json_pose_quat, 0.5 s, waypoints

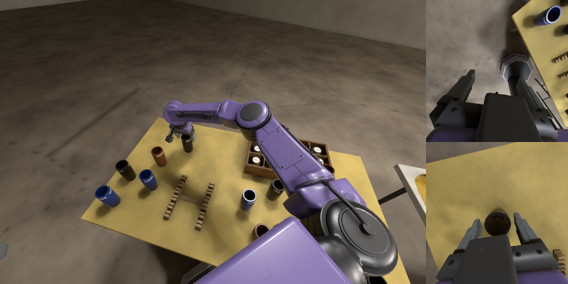R 680 -193 99, 20 -20 -96, -70 -71 0, 72. L 379 377 302, 0 0 -100, 0 -100 0, 94. Base. Head -29 49. Camera 119 -38 703, 58 -32 -75, -48 -87 0
{"right": {"position": [0.680, -0.193, 0.099], "rotation": [0.053, 0.917, -0.374, 0.131], "gripper": 0.072}, "left": {"position": [0.379, 0.377, 0.302], "rotation": [0.000, 1.000, 0.000, -0.002], "gripper": 0.094}, "base": [0.000, 0.000, 0.000], "head": [-0.506, 0.850]}

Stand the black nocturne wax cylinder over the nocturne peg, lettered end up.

{"right": {"position": [0.679, -0.194, 0.105], "rotation": [0.052, 0.916, -0.375, 0.132], "gripper": 0.047}, "left": {"rotation": [0.000, 1.000, 0.000, 0.000]}, "head": [-0.505, 0.850]}
